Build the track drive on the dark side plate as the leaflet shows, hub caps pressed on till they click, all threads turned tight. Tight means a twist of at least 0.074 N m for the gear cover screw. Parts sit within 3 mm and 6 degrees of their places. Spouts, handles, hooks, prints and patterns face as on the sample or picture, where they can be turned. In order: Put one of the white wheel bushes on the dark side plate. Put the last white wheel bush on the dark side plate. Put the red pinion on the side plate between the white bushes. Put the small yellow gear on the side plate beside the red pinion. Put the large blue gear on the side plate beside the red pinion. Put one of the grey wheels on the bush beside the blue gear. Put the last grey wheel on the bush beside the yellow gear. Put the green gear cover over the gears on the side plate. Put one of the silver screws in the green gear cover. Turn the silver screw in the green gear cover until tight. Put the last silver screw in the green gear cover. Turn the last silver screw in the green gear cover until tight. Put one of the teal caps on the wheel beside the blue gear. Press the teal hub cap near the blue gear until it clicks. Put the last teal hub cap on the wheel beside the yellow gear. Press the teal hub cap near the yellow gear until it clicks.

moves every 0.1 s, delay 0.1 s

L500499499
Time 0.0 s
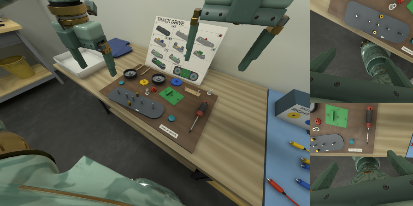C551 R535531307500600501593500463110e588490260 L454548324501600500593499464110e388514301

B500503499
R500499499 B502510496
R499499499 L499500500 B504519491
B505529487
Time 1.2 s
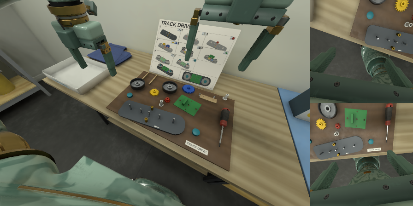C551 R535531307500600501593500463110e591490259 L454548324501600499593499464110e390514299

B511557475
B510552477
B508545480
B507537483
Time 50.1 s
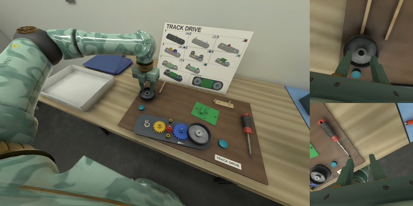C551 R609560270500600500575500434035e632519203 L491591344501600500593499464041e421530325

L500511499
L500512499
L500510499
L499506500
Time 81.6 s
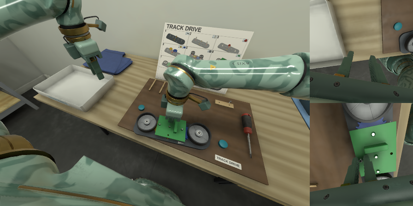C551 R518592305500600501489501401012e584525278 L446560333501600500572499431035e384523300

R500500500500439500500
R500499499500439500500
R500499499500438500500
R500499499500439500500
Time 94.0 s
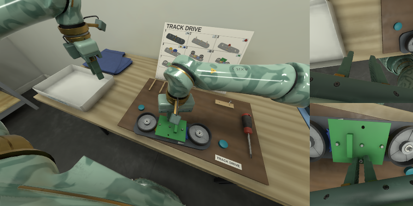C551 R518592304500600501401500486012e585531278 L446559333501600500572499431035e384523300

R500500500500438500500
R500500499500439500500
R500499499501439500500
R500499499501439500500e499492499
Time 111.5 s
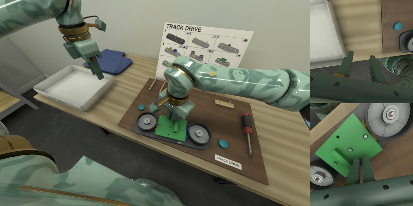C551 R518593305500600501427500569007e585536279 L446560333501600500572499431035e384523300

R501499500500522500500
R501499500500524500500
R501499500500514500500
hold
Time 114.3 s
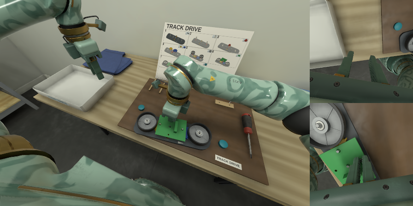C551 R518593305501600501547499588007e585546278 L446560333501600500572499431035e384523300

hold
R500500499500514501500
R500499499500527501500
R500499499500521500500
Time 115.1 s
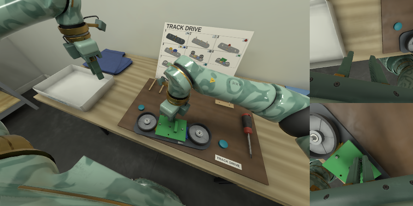C551 R518593305500600501569499573007e584548278 L446560333501600500572499431035e384523300

R499500500500476500510
R499500500500452500505e501489501
R500500499501441500500
R500499499501440500500
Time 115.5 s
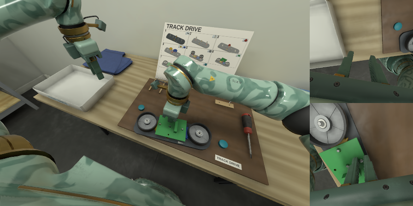C551 R518593305500600500532500595012e585546278 L446560333501600500572499431035e384523300

R500499499500440499500
R500499500500444499500
R500500500500464500500
hold
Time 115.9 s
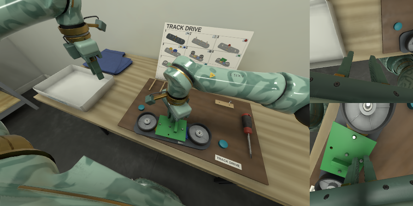C551 R518593305501600501453500588012e585538279 L446560333501600500572499431035e384523300

hold
R500499499
R500499499500500500488
hold
hold
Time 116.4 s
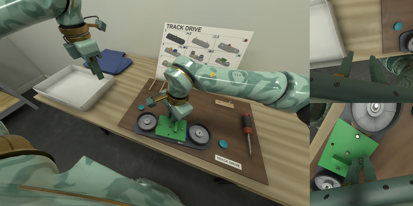C551 R518593305500600501449500586007e585538279 L446560333501600500572499431035e384523300

hold
R500500500500502500500
R500499500500515500500
R500499500500526500500
R500499499500521500500
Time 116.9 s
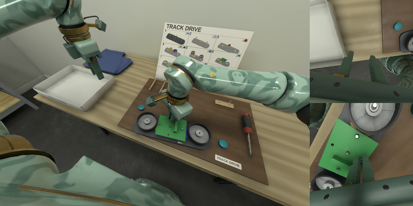C551 R518593305500600500456500590007e585538279 L446560333501600500572499431035e384523300

hold
hold
hold
R500499499500514500500
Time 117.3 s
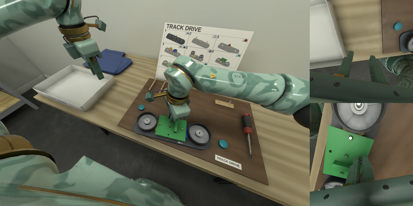C551 R518593305500600501473500596007e585539278 L446560333501600500572499431035e384523300

R500499499500527500500
R500499500500522500500
hold
hold
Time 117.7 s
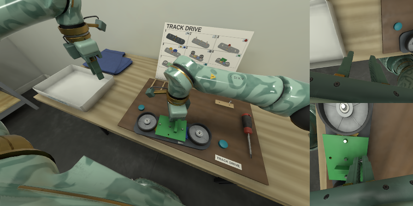C551 R518593305500600501498499600007e585541278 L446560333501600500572499431035e384523300

hold
R500499499500500500510
R500499499500500500507
hold
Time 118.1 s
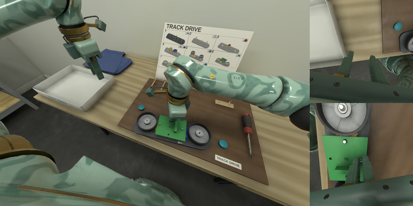C551 R518593305500600500499500600016e585541278 L446560333501600500572499431035e384523300

hold
R500494500
R500486500
R502474500501494500500
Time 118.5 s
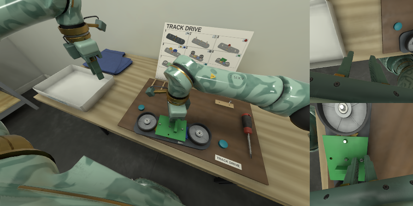C551 R518592305500600500499500600014e585541278 L446560333501600500572499431035e384523300

R507464502500485500500
R521466507500474500508
R540479514500465500500
R555492519500460500500
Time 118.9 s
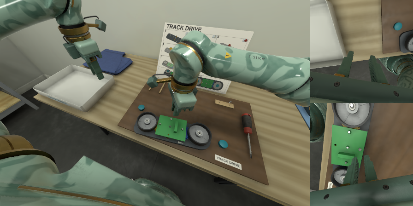C551 R522580306500600501479499598016e588531277 L446560333501600500572499431035e384523300

R560497522500459500500
R559498521500458499500
R558498521500458499500
R558499521501458499500
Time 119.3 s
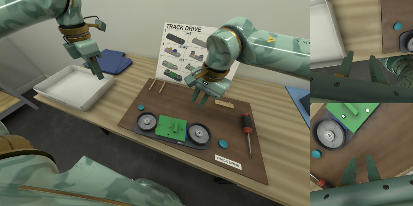C551 R545577315500600501429499570022e601525269 L446560333501600500572499431035e384523300

R559500522501458500500
R559502521500458499500
R559504521500457499500
R557510521501457499500
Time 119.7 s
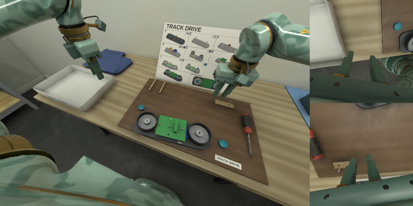C551 R570577324500600500402500518022e608521262 L446560333501600500572499431035e384523300

R554517520501458500500
R545525516500458499500
R532530512501458499500
R518529507501462499500
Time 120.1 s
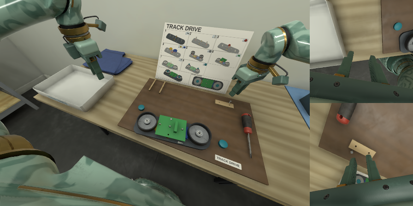C551 R592584332500600501409500459022e609524261 L446560333501600500572499431035e384523300

R507523503500470500500
R502514501500481500500
R499506500500491500500
hold
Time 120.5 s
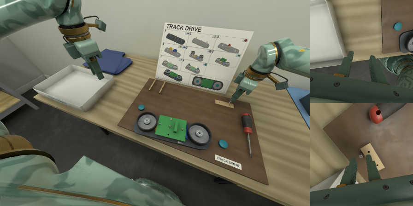C551 R597593334500600500435500424022e609529263 L446560333501600500572499431035e384523300

hold
hold
R500506500
R500511500500500499500
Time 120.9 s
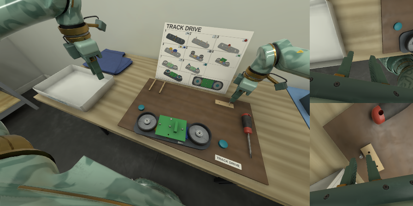C551 R597594334500600501437500423022e609529263 L446560333501600500572499431035e384523300

R500511500
R500507499
R500503499
R500501499
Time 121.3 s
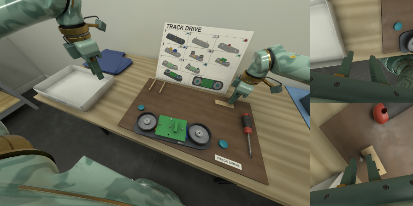C551 R597598334501600500437501423022e608531263 L446560333501600500572499431035e384523300

hold
R500500500501500500478
hold
R500499499500500500500
hold
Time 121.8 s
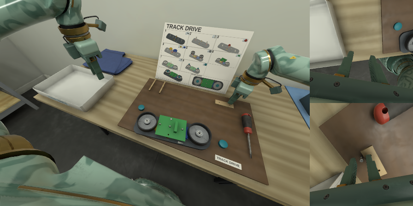C551 R597598334501600501437501423022e609531263 L446560333501600500572499431035e384523300

hold
hold
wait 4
R500490500
R499480499500498500500
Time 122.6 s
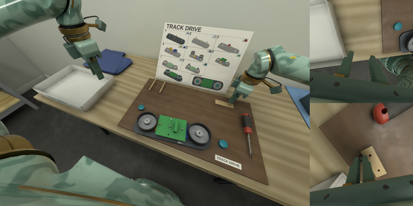C551 R597598334501600501437501423007e609531263 L446560333501600500572499431035e384523300

R493466496500489500500
R485457491500478500500
R472457484500466500500
R460465477499458500500
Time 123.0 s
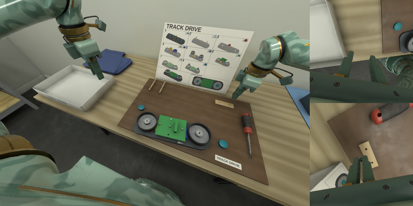C551 R594586332501600501450502414007e609524261 L446560333501600500572499431035e384523300

R451476472499454500500
R447485471499453500500
R445493470499453500500
R444497469499453501500
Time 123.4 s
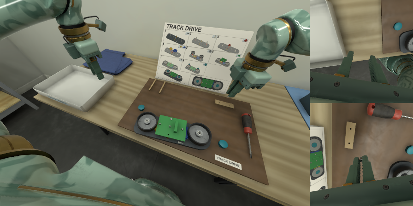C551 R575575322501600502510502401007e610515258 L446560333501600500572499431035e384523300

R444499469499453501500
R445500469499453500500
R444501469499452500500
R443501469499453501500
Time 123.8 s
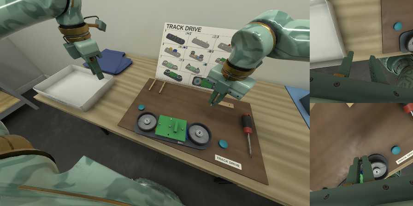C551 R553574310501600501570500429007e605511261 L446560333501600500572499431035e384523300

R443501469499453501500e475498518
R444502469499453501500e470500520
R445506469499453500500
R449511471500453500500
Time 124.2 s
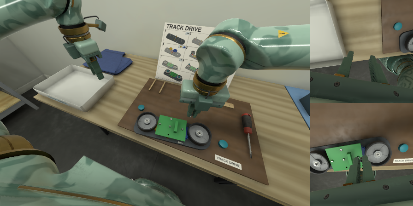C551 R530575297501600501599499489007e594509268 L446560333500600500572499431035e384523300

R463520479500453501500
R479527489499455501500
R492526496499463501500
R497519498500473501500
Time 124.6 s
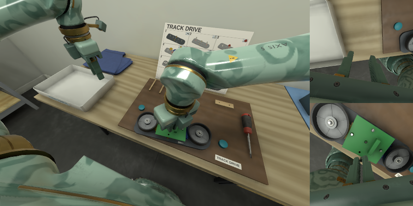C551 R514583289501600501585499553007e583512275 L446560333501600500572499431035e384524300

R499509499500485501500
hold
hold
hold
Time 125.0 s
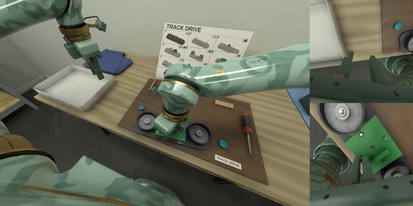C551 R513588289500600500568500573007e582514276 L446560333501600500572499431035e384524300

R500502499501500500500
R500505499
R500506499
R500505500
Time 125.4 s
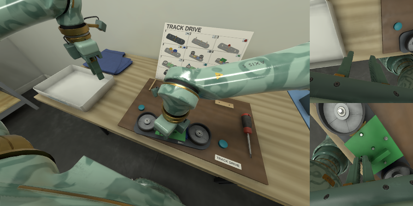C551 R513589289500600501568499573007e582514277 L446560333501600500572499431035e384524300

R500504500
R500504500
R500503500
hold
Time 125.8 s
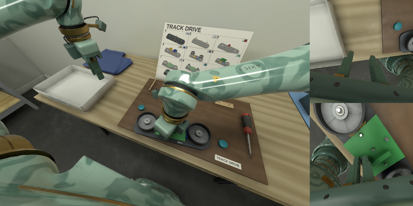C551 R513591289500600501568499573007e581515277 L446560333501600500572499431035e384524300

hold
R500502499500525500500
R501502499500550500500
R501502499500562500500
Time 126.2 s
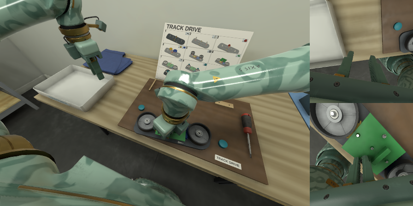C551 R514591289501600502583499556007e581516277 L446560333501600500572499431035e384524300

R500502499500562501500e505515502
R500502499500563501500
R500502499499563501500
R500502499499563501500
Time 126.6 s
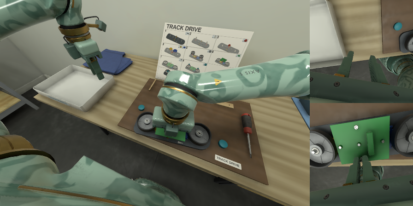C551 R514591289500600502596500471007e583520278 L446560333501600500572499431035e384524300

R500502499500563500500e503518502
R500502499500563500500
R500502499500563501500
R500502500500563501500
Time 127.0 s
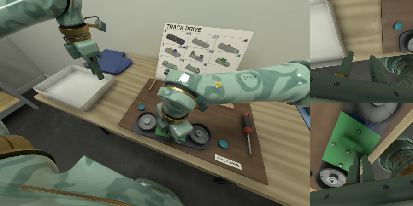C551 R514591289501600501537501407007e584527278 L446560333501600500572499431035e384524300

R500502500500563501500
R500502500500563500500
R500502500500563500500e501522501
R500502500500563501500
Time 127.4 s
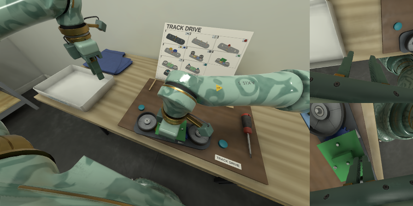C551 R514591289501600501451502413007e585533279 L446560333501600500572499431035e384524300

R500502500500563501500
R500502500500563501500
R500502500500563500500
R500502500500563500500e497524498
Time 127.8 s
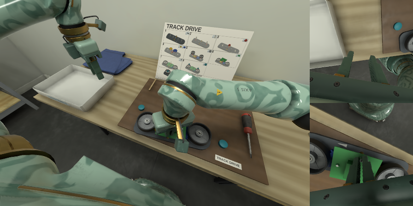C551 R514591288500600501401501483007e585541279 L446559333501600500572499431035e384523300

R500502500500563500500
R500502500500563501500
R500502500500563501500e499512499
R500502500500563501500e500505500
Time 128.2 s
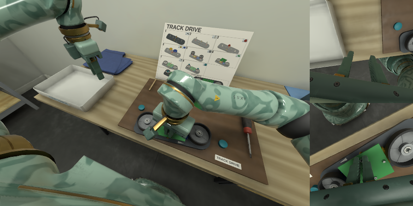C551 R514592289500600501425499566007e584550278 L446560333501600500572499431035e384524300

R500502500500563500500e500502500
R500502500500563500500e499502500
R500502500500563501500
R500502500500563501500
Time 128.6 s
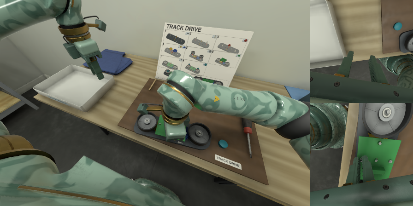C551 R514591289501600502504498600007e583551278 L446560333501600500572499431035e384523300

R500502500499559501500
R500502500499538501500
hold
R500502500500503500500
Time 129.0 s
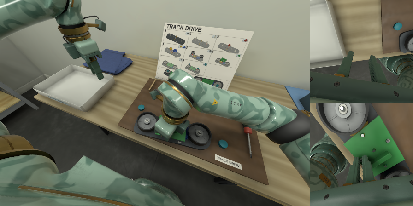C551 R514591289500600501565499576007e582556277 L446560333501600500572499431035e384523300

hold
hold
R500501500500476500510
R500500500500451500505
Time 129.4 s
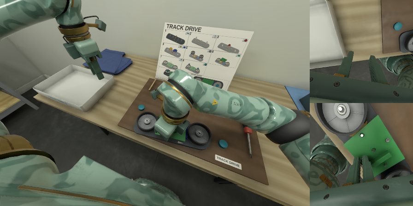C551 R513591289501600501563499577007e582557277 L446560333501600500572499431035e384523300

R500500500500439499500
R500499499500438499500
R500499499500438500500
R500499499500438500500
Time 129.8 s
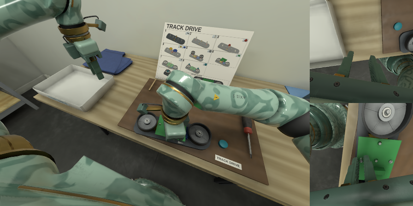C551 R513592288501600501483499598012e583549278 L446560333501600500572499431035e384523300

R501499499500438500500
R500499499500438500500
R500499500500438500500
R500499500500438500500e501484500
